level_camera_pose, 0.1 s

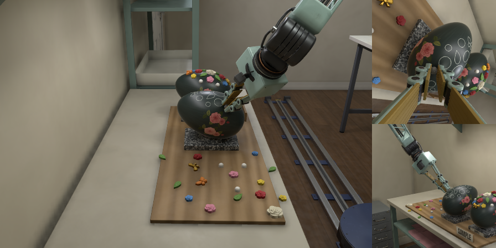R 140 398 990, -30 71 64, -30 -70 64, 14. Base. Camera 1446, 0 43 90, 100 1 0
R535599498470571564470430564014 B500500500

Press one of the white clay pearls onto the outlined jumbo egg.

R535599498470571564470429564009
